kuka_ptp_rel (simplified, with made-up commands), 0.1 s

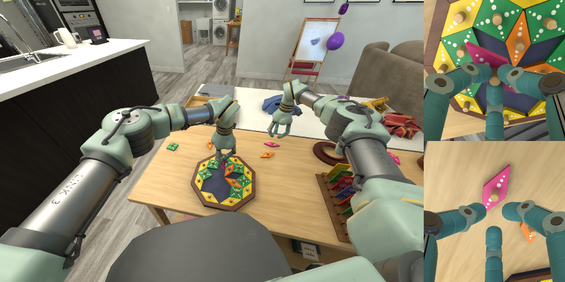R joints 87 42 -95 43 -117 100 -4, 612 -469 81, 0 0 -100, -89 45 0, 20, tips 0 -18 146, 16 9 146, -16 8 146. L joints 91 -12 -100 61 -114 98 -59, 503 -149 96, 0 0 -100, -22 -98 0, 8, tips 0 12 146, 10 -5 146, -11 -5 146. Torso joints 263. Base. Head -12 43. Camera 108 -20 584, 71 -15 -68, -21 -98 0

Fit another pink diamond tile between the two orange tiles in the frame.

R: PTP_REL {A1 -0.77, A2 -0.23, A3 0.26, A4 -0.48, A5 0.18, A6 -0.75, A7 0.10}
R: GRIP(19.6)
L: PTP_REL {A1 -0.71, A2 -0.19, A3 -0.30, A4 -0.56, A5 -0.06, A6 -0.35, A7 -0.44}
L: GRIP(0.0)
